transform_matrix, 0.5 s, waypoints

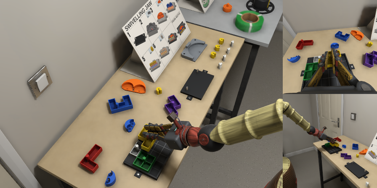R 601 243 94, 81 17 -56, 21 -98 0, 11. Base. Camera 148 651 1014, 50 -43 -75, -69 -72 -5
matrix: 0.551 0.206 0.809 0.601 0.112 -0.979 0.173 0.243 0.827 -0.005 -0.563 0.094; gripper: 0.011
base: 0.000 0.000 0.000

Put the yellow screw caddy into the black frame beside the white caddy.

matrix: 0.551 0.206 0.809 0.601 0.112 -0.979 0.173 0.242 0.827 -0.005 -0.562 0.090; gripper: 0.000
base: -0.001 0.000 0.000
